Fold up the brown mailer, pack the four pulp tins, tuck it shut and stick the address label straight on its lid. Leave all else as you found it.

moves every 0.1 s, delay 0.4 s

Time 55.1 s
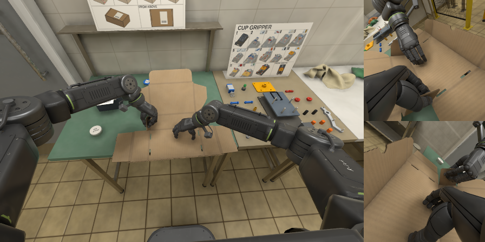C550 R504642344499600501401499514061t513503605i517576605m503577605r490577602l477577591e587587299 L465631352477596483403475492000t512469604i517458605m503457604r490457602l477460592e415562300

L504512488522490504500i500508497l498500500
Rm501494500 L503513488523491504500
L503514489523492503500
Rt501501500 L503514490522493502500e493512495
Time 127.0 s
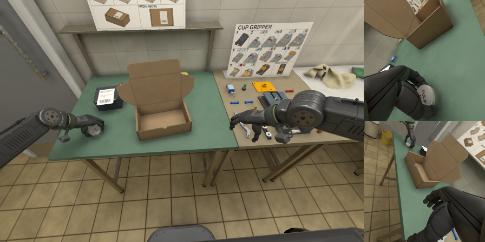C550 R554607326500600499424501565069t513499604i518580605m503580605r489580602l476580590e627548263 L402641350493599507429500430042t514487605i518435605m503430605r489434602l477436592e383578261

L528465506
L543455509
L553455510
L560461510
L564467511
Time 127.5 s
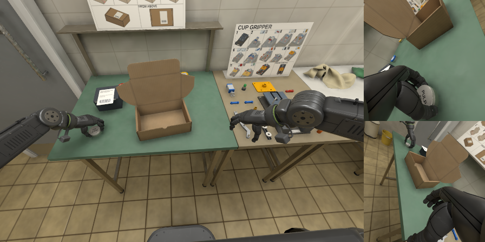C550 R554607326500600499424501565069t513499604i518580605m503580605r489580602l476580590e627548263 L403640350493599507429500430042t514488605i518436605m503431605r489434602l477437592e383578261

L567472510
L569476510e520500531
L570481508501501500500
L571487508501503500500
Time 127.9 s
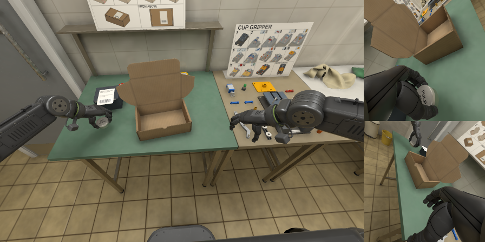C550 R554607326500600499424501565069t513499604i518580605m503580605r489580602l476580590e627548263 L418626354492599507428500430042t514488605i518436605m503431605r489434602l477437592e384574265

L570497510501508499500
L569506515500514499500
L567513519500518499500t498477495m501508499
L566517522500521500500
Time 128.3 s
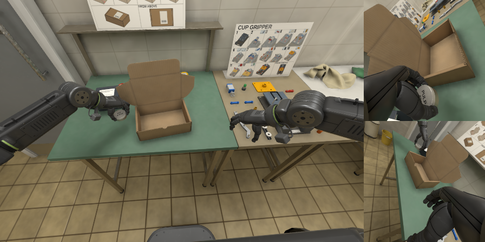C550 R554607326500600499424501565069t513499604i518580605m503580605r489580602l476580590e627548263 L439619357492599507428500430042t514488605i518436605m503431605r489434602l477437592e389575274

L565520523501522500500
L563524523501522500500
L556533521501519500500
L547542517501516499500
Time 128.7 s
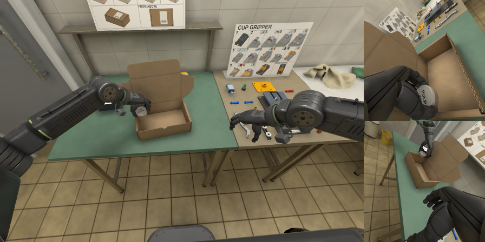C550 R554607326500600499424501565069t513499604i518580605m503580605r489580602l476580590e627548263 L461619362494600508421500439042t513488605i518436605m503431605r489434602l477437592e401578285

L531542511501511499500
L517536505
L505523502
L500512499t501477495i499511498r500504499
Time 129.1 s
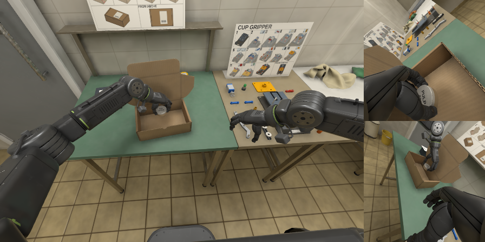C550 R554607325500600499424501565069t513499604i518580605m503580605r489580602l476580590e627548263 L480627369495600509409499459042t512488605i518436605m504431605r489434602l477437592e420581296

hold
L499500499501500500500
hold
hold
